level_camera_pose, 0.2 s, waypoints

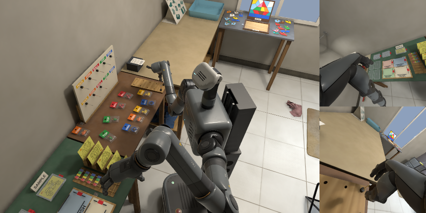R 49 1228 1525, 4 100 6, 60 -7 79, 44, tips 17 17 123, 26 77 124, 6 77 125, -15 77 121. L -109 744 379, 0 100 0, 99 0 15, 96, tips 17 13 122, 29 -106 123, 6 -107 125, -18 -107 121. Base. Camera 2098, 1 71 70, 100 -1 0
R512807631504600506560493579044t500500500i500500500m500500500r500500500 L473686345500600500599500515096t500500500i500500500m500500500r500500500 B500500500

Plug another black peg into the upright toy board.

R512813631504600506560493579035t500504500i500497500m500496500r500496500
